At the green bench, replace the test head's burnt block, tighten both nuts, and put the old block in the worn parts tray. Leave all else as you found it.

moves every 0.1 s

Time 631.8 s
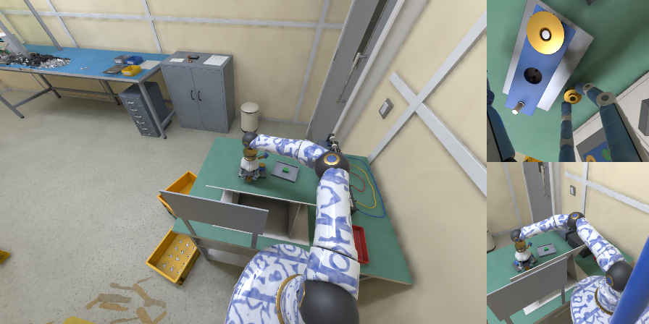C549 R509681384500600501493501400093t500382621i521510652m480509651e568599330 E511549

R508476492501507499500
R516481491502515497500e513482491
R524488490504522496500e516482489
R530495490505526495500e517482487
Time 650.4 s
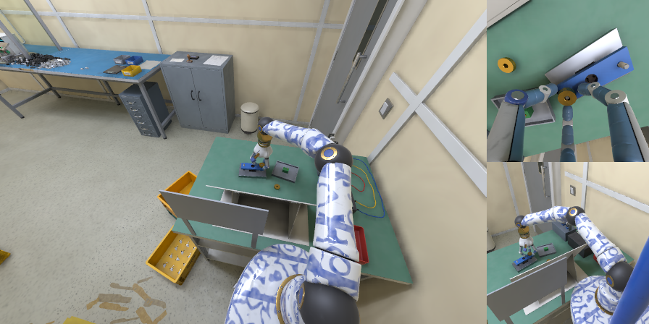C549 R526674396500600501469500595038t500473646i523513647m477513646e565591329 E511549

R501500500500558500500
R500500500500558500500
R499500500500558500500e493493499
R500500500500558500500
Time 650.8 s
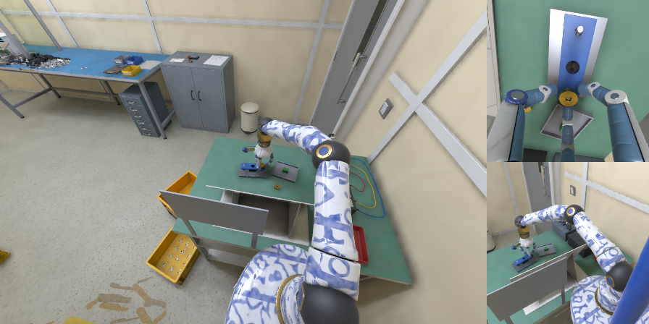C549 R526675396501600500553500585038t500473646i523513647m477513646e562588328 E511549

R501499501500558500500
R500499500500558500500e492493499
R500499500501557500500
R500500500501557500500
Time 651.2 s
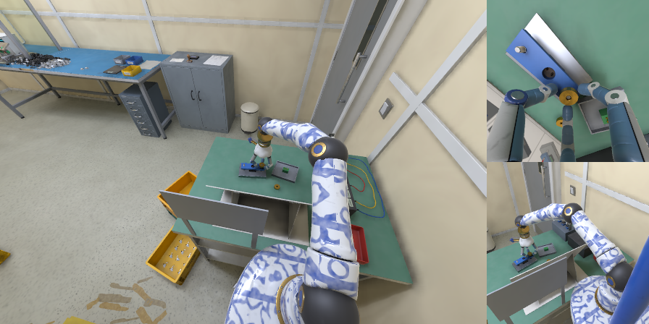C549 R525675396501600500599499515038t500473646i523513647m477513646e558584327 E511549

R500500500500558500500e491494499
R500499500500556500500
R500500499500545500500
R500500499500533500500
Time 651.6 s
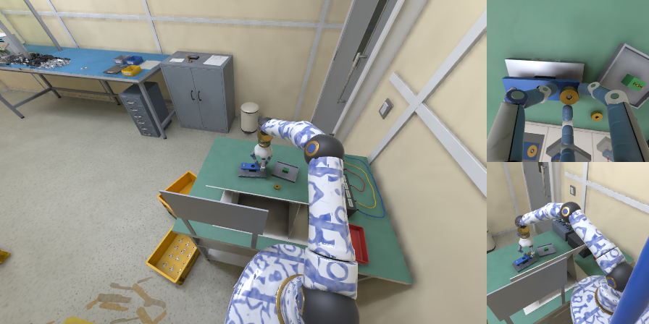C549 R525675396500600499583500444038t500473646i523513647m477513646e554581327 E511549

R500500499500520500500
R500500500500511500500
hold
R500499500
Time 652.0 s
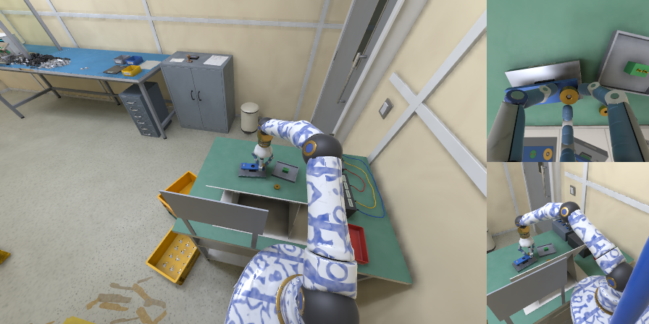C549 R525675397500600499574500432038t500473646i523513647m477513646e553581327 E511549

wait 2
R500500500
hold
Rt500502500i498499500m502500500
R500500500500499500500t500504500i496498500m504498500
R500500500500498500500i496498500
R501499500500496500500t500504500i496497500m503498500
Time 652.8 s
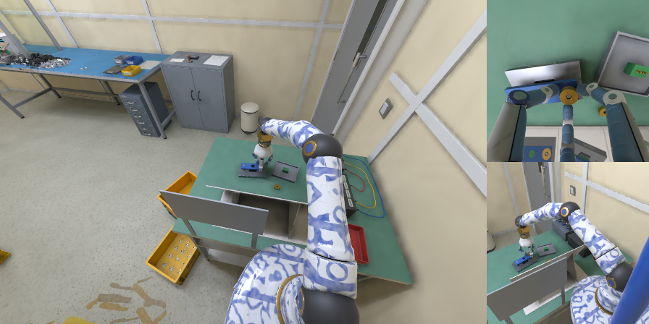C549 R525675397500600499575499434031t500476646i520512647m480512646e553581327 E511549

R501499500500493500500t500504501i496497500m503498501
R501500500500487500500t500504501i495497500m503498501
R500500500500481500500t500502500i499500499m504498500e507504501
R500500500500471500500t500503498i496497498m504498498
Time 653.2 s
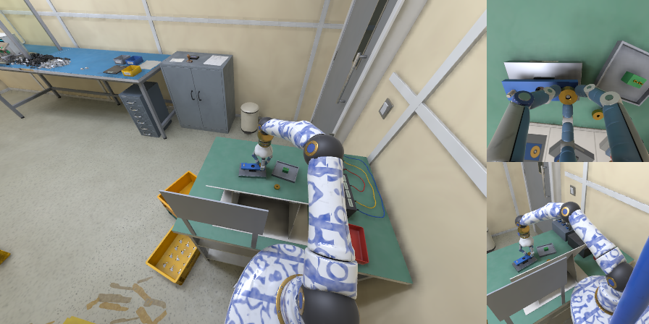C549 R525675397500600499586499449026t500479647i518512647m482510647e554582327 E511549

R500500500500461500500t500508496i490492495m510495495
R500500500500452500500t500512495i485489492m514493492
R499499500500446500500t500513494i483487490m516492491e510508501
R499499500500443500500
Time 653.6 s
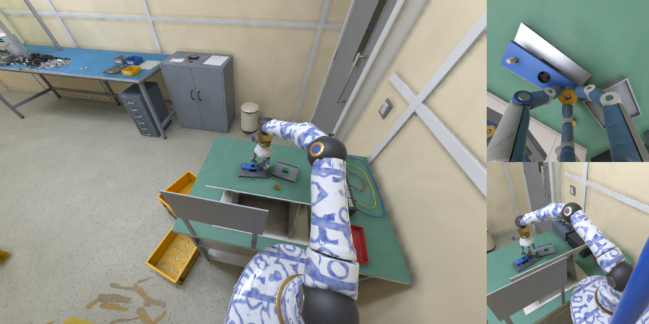C549 R526675396501600500599499515023t500481646i516511647m483509646e558584327 E511549

R499499500500442500500i485487491
R499499500500442500500m516493492
R499499500500442500500e510509502
R499499500500442501500
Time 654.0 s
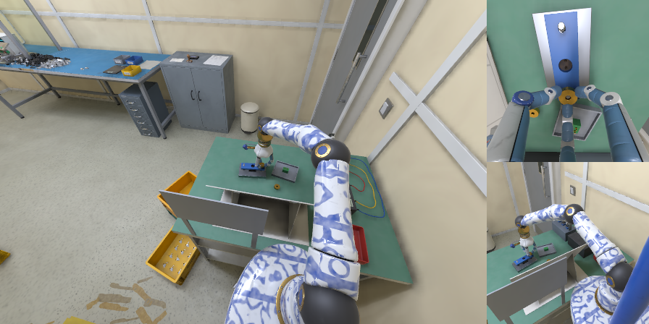C549 R526675396501600501553499585023t500481646i516511646m483509646e561587328 E511549

R499499500499442501500
R499499500500442500500i486486491m517493492e507510502
R499499500500442500500
R499499500500442500500
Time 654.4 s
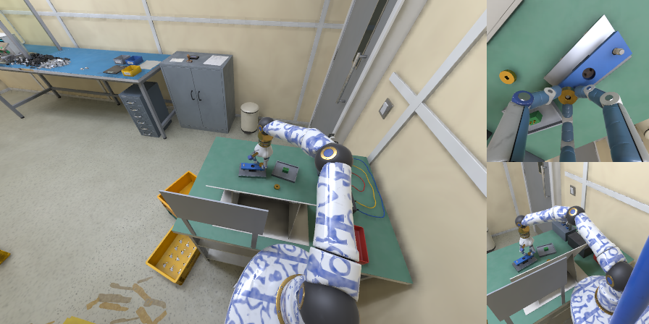C549 R527675397500600501470499595023t500480646i516511646m483509646e565591328 E511549

R499500499500441500500
R499499499500442500500e506509501
R499499499500442500500
R499499499500442500500
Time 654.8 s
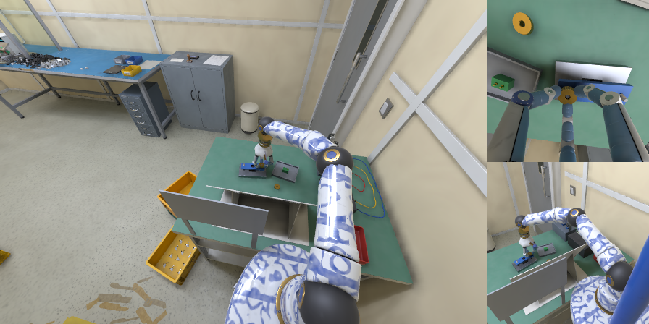C549 R526674397499600500408499538023t500480646i517510646m484509646e567594329 E511549

R499499499500442500500e504508501
R500499499500442500500
R500499499500442500500i486486491m515495492
R500499499500442500500e503507501
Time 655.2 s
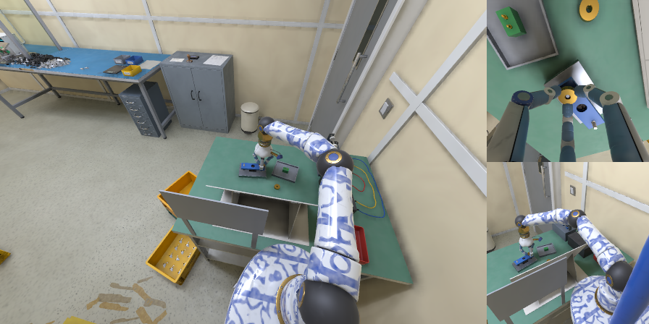C549 R526674398499600500411499455023t500480646i517510647m484509646e568597329 E511549

R500499499500442500500
R500499499500442500500
R500499499501442500500e504507501
R500499500501442500500
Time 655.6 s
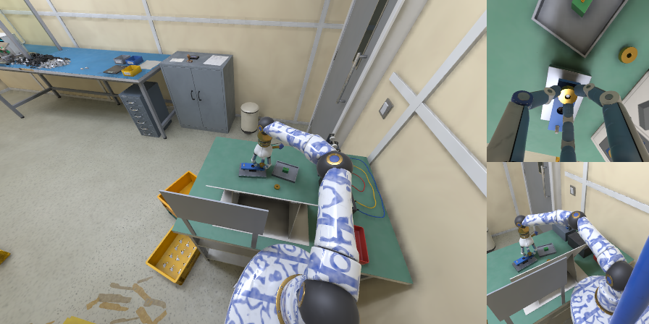C549 R525674397500600499477499403023t500480646i518509647m485509646e570600329 E511549

R501499500500446500500
R500499500500466500500m513493493
R500499500500487500500
hold
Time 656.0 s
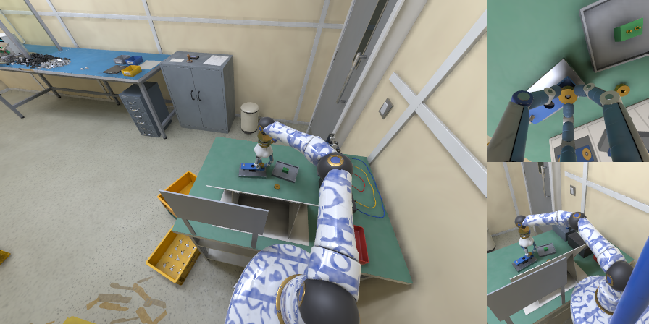C549 R525674397500600499529499404023t500480646i518509647m485510646e570601330 E511549

hold
R500499500500503500500t500509496i490491494m508495496
R501499500500508500500t500503499i496497498m503498499e501501500
R501499500500518500500t500499500i500501500m499500500
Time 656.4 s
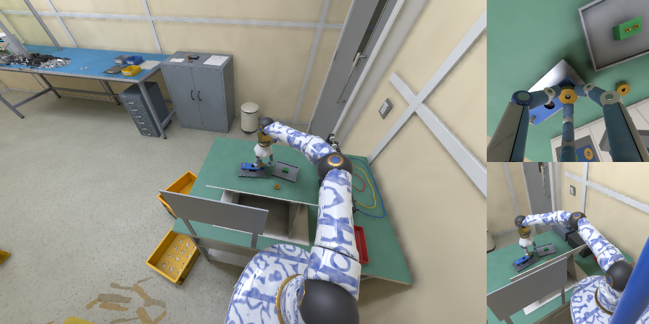C549 R525674397500600499524499403024t500479646i519509647m485510646e570601329 E511549

R501499501500529500500t500499500i501501500m499500500
R500499500500542500500t500498500i501501500m499501500e499498500
R500500500500553500500t500498500i502501500m499500500
R501500500500557500500t500496500i504502500m495502499
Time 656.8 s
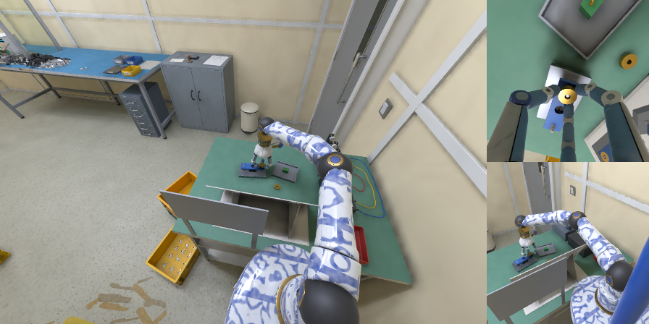C549 R525675397500600499465499406029t500477647i520511647m482512647e570600329 E511549

R500500500500558500500i503502500m494502500e498494499
R500500499500558500500i502502500
R500500500500558500500
R500499500500558500500m499500500e497494499
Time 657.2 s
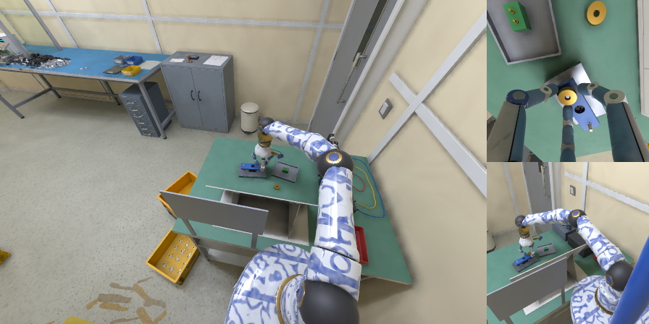C549 R526675398499600500406499465037t500474647i523513647m477513646e568597329 E511549

R499500500500558500500
R500500500500558500500
R500499500500558500500e497494499
R500499500500557500500
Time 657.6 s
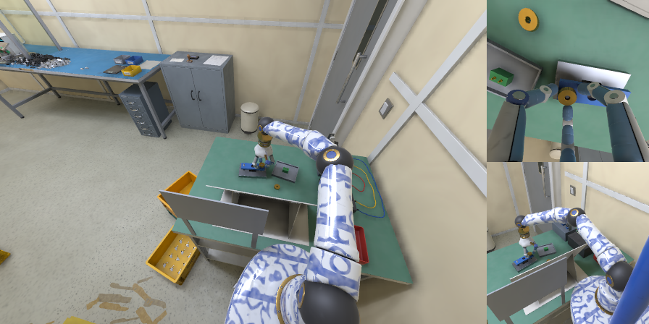C549 R526674397500600501413500549037t500474647i523513647m477513646e567594329 E511549

R500500500500558500500
R500500500500558500500
R500499500500558500500e496493498
R501499500500558500500
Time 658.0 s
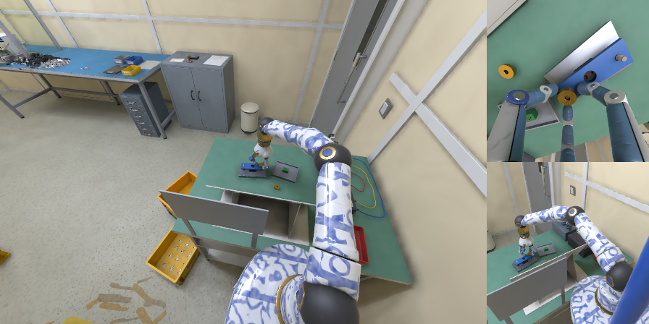C549 R527674397501600501481500598037t500474647i523513647m477513646e564590329 E511549

R501500500500558500500
R500500500500557500500e495492497
R500500499500558500500
R500499500501558500500
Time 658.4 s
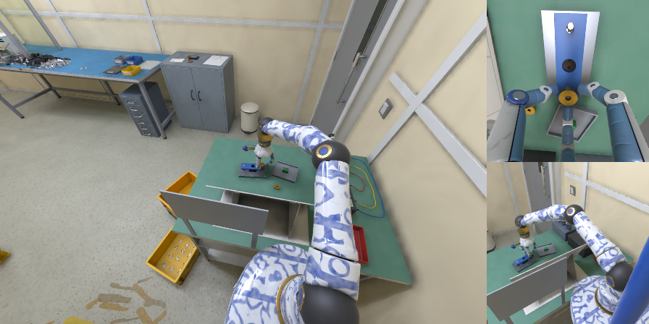C549 R526675396501600500562500578037t500474647i523513647m477513646e561587328 E511549

R499499500501558500500e493492498
R499499500500558500500
R500500500500557500500
R500500500500558500500
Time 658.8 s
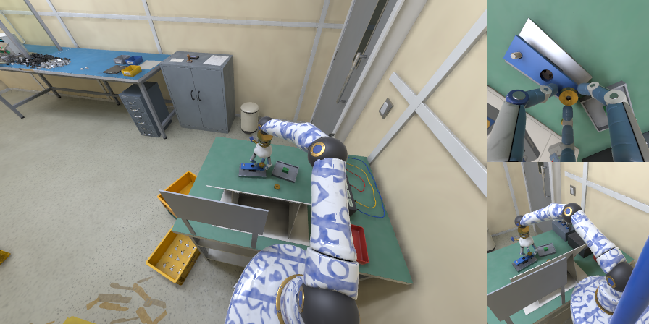C549 R525674396501600500600499504037t500474647i523513647m477513646e557584327 E511549

R500499500500556500500e493495499
R501500500500545500500
R501500499500533500500
R500499499500520500500
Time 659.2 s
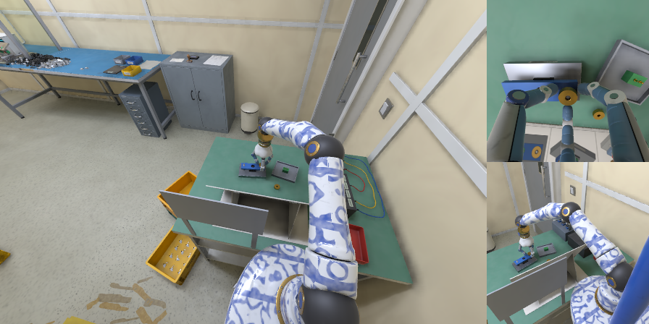C549 R525675397500600499580499440037t500474647i523513647m477513646e554582327 E511549

R500499500500511500500
R500500500
hold
hold
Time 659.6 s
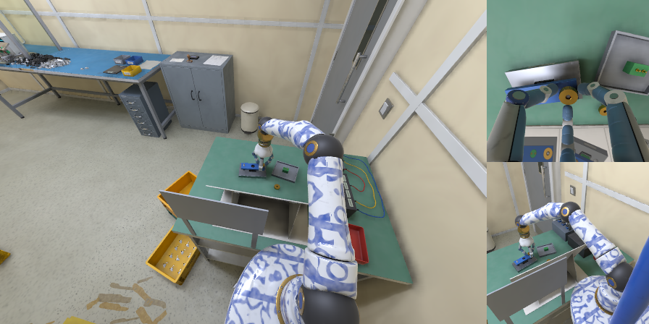C549 R525674397500600499573499432037t500474647i523513647m477513646e553581327 E511549

hold
R500500500500499500500t500505500i494497499m504498500
R500500500500498500500
R500500500500496500500t500505500i495497500m504498500
R500499499500493500500t500505500i499500500m504498500
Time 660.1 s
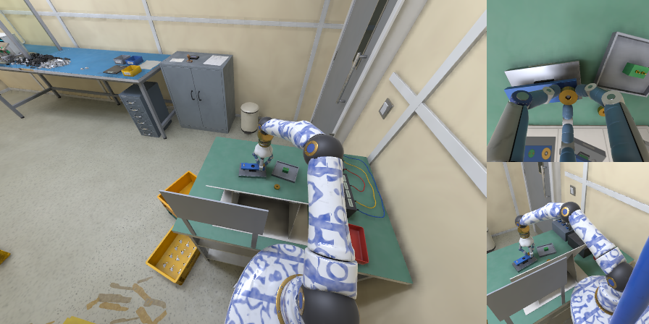C549 R525674397500600499576499434029t500478647i519511647m480511646e554581327 E511549

R500499499500487500500t500505500i501500500m504498500
R500500500500480500500t500500499m504498500
R500500500500471500500t500499499m504498500
R501500500500462500500t500506498i492496497m506497498e509505501
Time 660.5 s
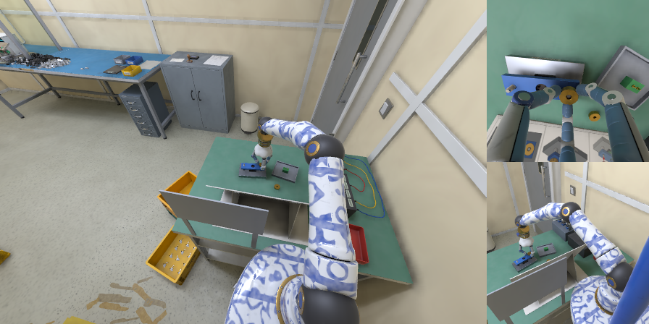C549 R525674396500600499591499459027t500479646i520512647m482509647e555582327 E511549

R500499500500452500500t500512496i486492494m512495494
R501500500500445500500t500515494i482489491m517492490
R501500500500442500500m518492490e511508501
R501500500500442500500
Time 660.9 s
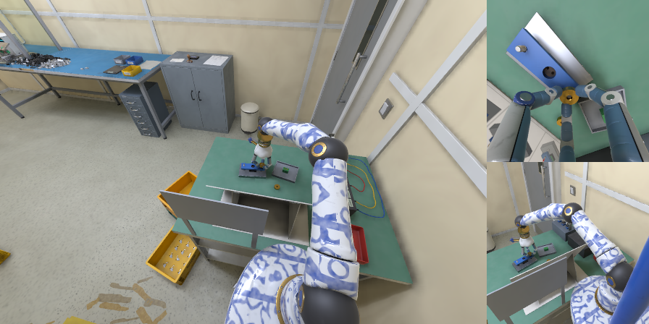C549 R526675396501600500594499535023t500482646i518511646m482507646e559585328 E511549

R500500500500442501500m517494491
R500500500500442500500e510509501
R500500501500442500500
R500500501500442500500
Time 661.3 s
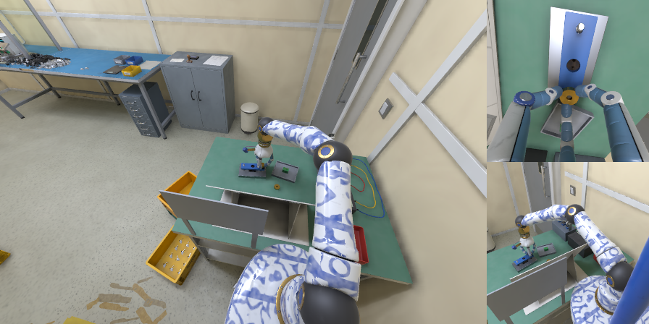C549 R526675396501600500534499594023t500482646i518511646m482508646e563588328 E511549

R499499500500442500500e507509501
R499499500500442500500
R499499500500442500500
R499500500500442500500
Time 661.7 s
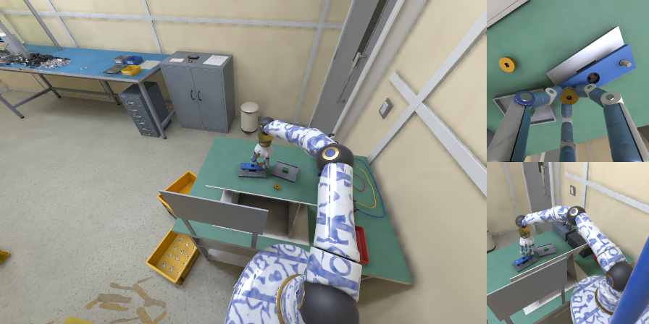C549 R527674397500600501450499587023t500482646i518511646m482508646e566591328 E511549

R498500500499441500500e505510501
R498499500500441500500m519494491
R498499500500442500500
R498499499500442500500e504510502
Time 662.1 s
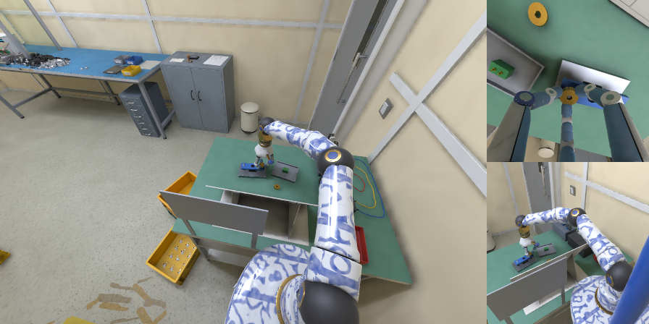C549 R527674398500600501402499518023t500482646i518511646m482508646e568595329 E511549

R498500499500442500500
R498500498500442500500i484491492m518495492
R498499498500441500500
R498499498499441500500e502508501
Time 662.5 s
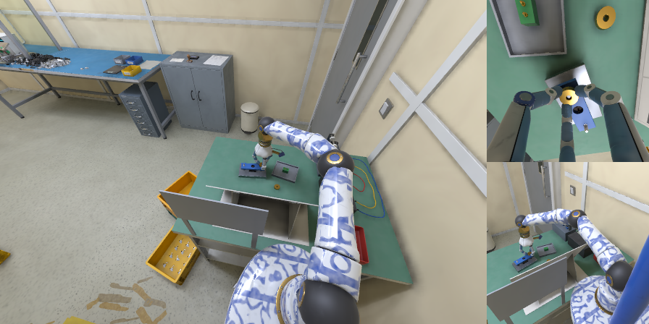C549 R526674398499600500423500436023t500482646i518510646m482508646e569598329 E511549

R499499498499442500500m518494491
R499499498500442500500
R499500497500442500500e504507500
R500500497500446500500
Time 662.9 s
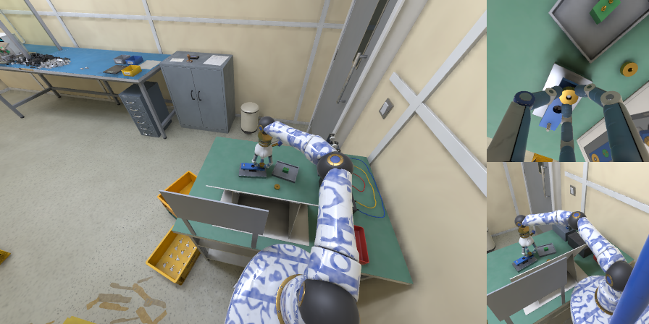C549 R525674397500600500499500400023t500482646i518510646m483508646e570601329 E511549

R500500498500466500500
R500500498500487500500
Rt499514494i483492492
hold
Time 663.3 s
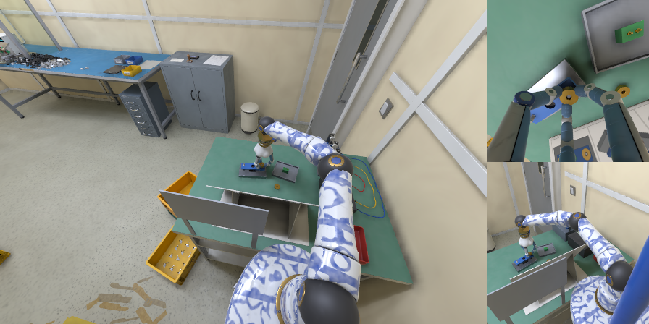C549 R525674397500600500529500404023t500482646i518510646m483508646e571602329 E511549

Rt500510495i487494494m514496494
R501499498499504500500t500504498i495498498m505499498
R501499498499508500500t500499500i501500500m499500500
R501500498500518500500t500499500i501501500m499501500
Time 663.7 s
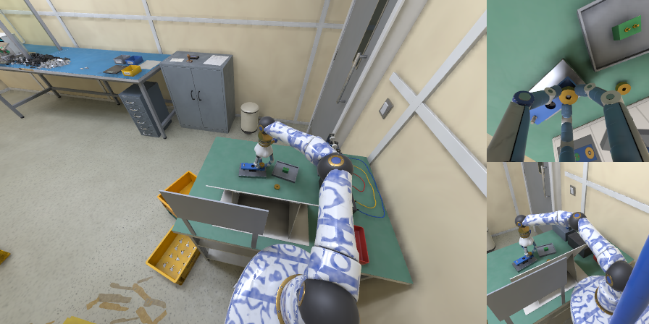C549 R525674397500600499521499402026t500480647i519510647m481509647e571601329 E511549

R500500499500530500500t500499500i501502500m499501500e500499500
R500500499500543500500t500499500i502502500m498501500
R500500500499552500500t500495500i505503500m496503500
R500499499499557500500t500494499i503502500e496494500
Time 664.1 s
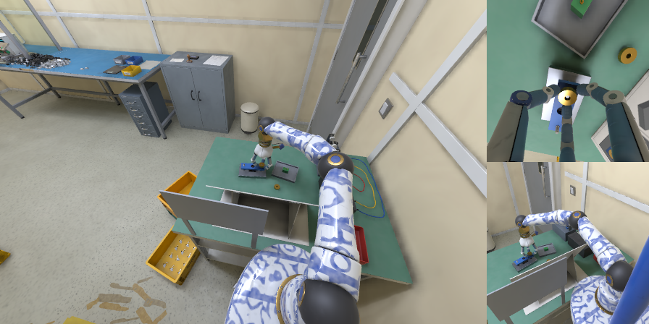C549 R526674398499600499456499410033t500476647i522513647m478511647e570600329 E511549

R499499500500558500500m498503500
R500500500500558500500t500498500m499502500e498496500
R500499500500557500500
R500500500500557500500t500501500
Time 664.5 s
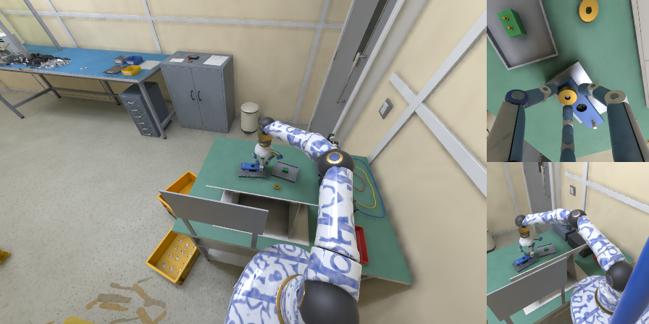C549 R526674398499600500403499475038t500472647i523513647m477513647e569597329 E511549

R500499500500558500500e496493500
R500499500500558500500
R500500499499558500500
R500500499500557500500e496494499
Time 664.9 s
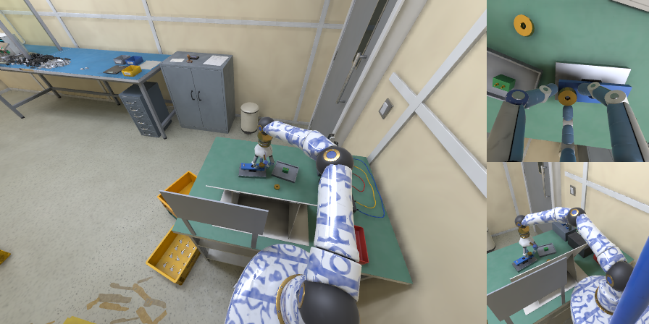C549 R527674397500600500418500557037t500473646i523513647m477513647e567594329 E511549

R500499500500557500500
R500500500500558501500
R500499500500558500500e495492499
R500499499500557500500
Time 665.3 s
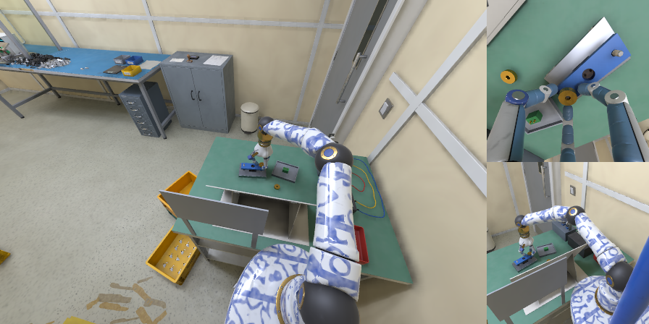C549 R526674396500600501490499599037t500473646i523513647m477513647e565591328 E511549

R500500500500557500500
R500500500500558500500e494493499
R500500500500558500500
R501499500500557500500
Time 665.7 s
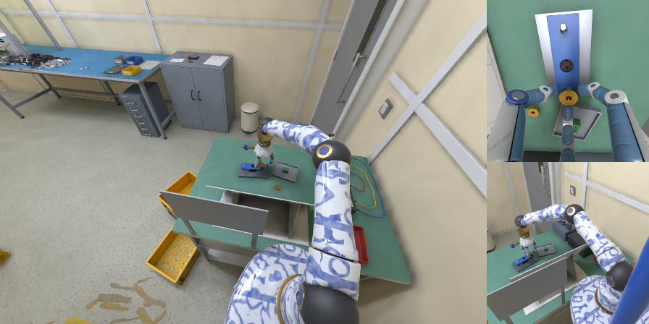C549 R526674396501600500569499572037t500473646i523513647m477513647e562587328 E511549

R500499500500557500500
R499500499500558500500e493493498
R500500500500558500500
R501500500500557500500
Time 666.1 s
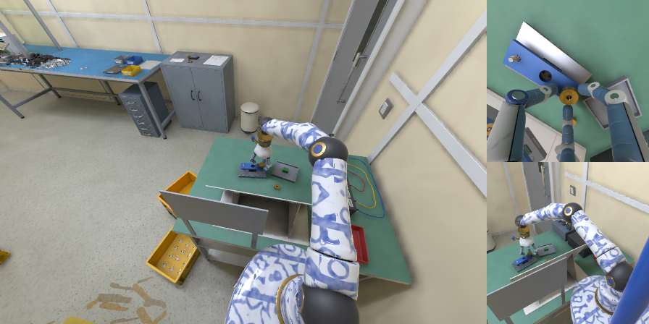C549 R525674396500600499600500495037t500473646i523513647m477513647e558584327 E511549

R500499500501555500500e491492499
R500500500500545500500
R501500500500533500500
R500499500500521500500
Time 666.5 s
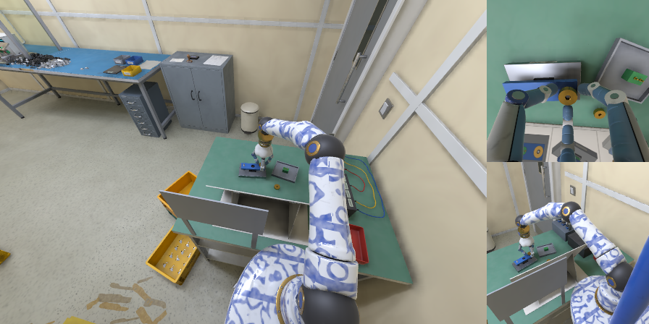C549 R525674396500600499579500439037t500473646i523513647m477513647e555581327 E511549

R500499499500511499500
hold
R500500500500501500500
hold
hold
